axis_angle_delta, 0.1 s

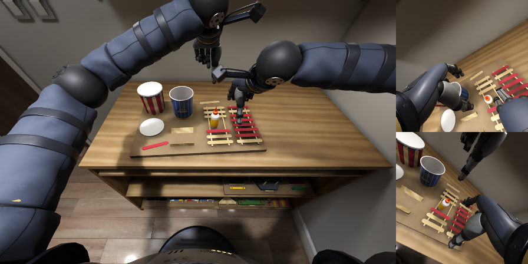R 500 -114 204, 0 0 -100, 100 8 0, 96, tips 15 -12 123, 23 106 124, 6 106 125, -10 40 66, -21 39 60. L 600 -37 278, 4 -9 -100, -100 -7 -3, 76, tips 15 0 124, 24 -90 125, 6 -93 125, -10 -40 66, -22 -39 60. Base. Head 1 50. Camera 127 2 522, 64 1 -77, 2 -100 0

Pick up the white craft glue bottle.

right position: -0.5 -2.9 -4.0; thumb: 0.0 0.0 0.0; index: 0.0 0.0 0.0; middle: 0.0 0.0 0.0; ring: 0.0 0.0 0.0; little: 0.1 0.0 0.0
left position: -1.2 0.8 -1.4; rotation: -0.78 -0.26 0.56 8.5; gripper: 6.7; thumb: 0.0 -0.5 0.0; index: 0.0 0.4 0.0; middle: 0.0 0.5 0.0; ring: 0.0 0.0 0.0; little: 0.0 0.0 0.0
head: -0.1 0.0
